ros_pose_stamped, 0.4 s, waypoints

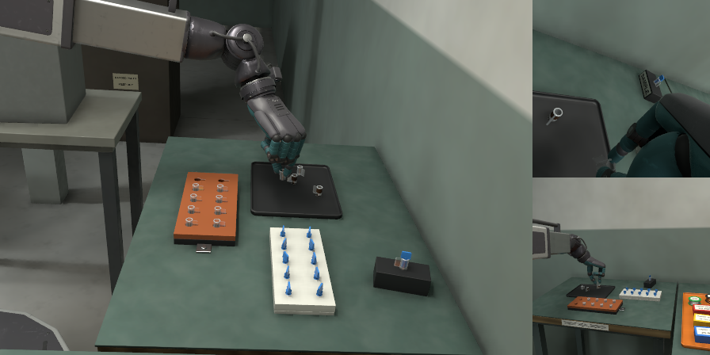R 735 -176 73, -6 -5 -100, 53 -84 1, 0, tips 23 36 122, 21 58 122, 6 29 74, -8 26 66, -19 29 67. Base. Camera 449 -970 495, 27 84 -46, 96 -28 7
pose: {position: {x: 0.7345, y: -0.1759, z: 0.0731}, orientation: {x: 0.960, y: 0.278, z: -0.036, w: 0.017}}
gripper: {position: 0.0000}
thumb: {thumb_x: 0.0225, thumb_y: 0.0360, thumb_z: 0.1222}
index: {index_x: 0.0208, index_y: 0.0580, index_z: 0.1218}
middle: {middle_x: 0.0055, middle_y: 0.0286, middle_z: 0.0740}
ring: {ring_x: -0.0080, ring_y: 0.0265, ring_z: 0.0664}
little: {little_x: -0.0186, little_y: 0.0287, little_z: 0.0666}
base: {forward: 0.0000, left: 0.0000, turn_left: 0.000}

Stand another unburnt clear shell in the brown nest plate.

pose: {position: {x: 0.6389, y: -0.1241, z: 0.0705}, orientation: {x: 0.999, y: 0.041, z: 0.011, w: 0.005}}
gripper: {position: 0.0004}
thumb: {thumb_x: 0.0231, thumb_y: 0.0428, thumb_z: 0.1202}
index: {index_x: 0.0212, index_y: 0.0535, index_z: 0.1212}
middle: {middle_x: 0.0055, middle_y: 0.0285, middle_z: 0.0739}
ring: {ring_x: -0.0087, ring_y: 0.0264, ring_z: 0.0685}
little: {little_x: -0.0162, little_y: 0.0291, little_z: 0.0645}
base: {forward: -0.0001, left: 0.0000, turn_left: 0.000}
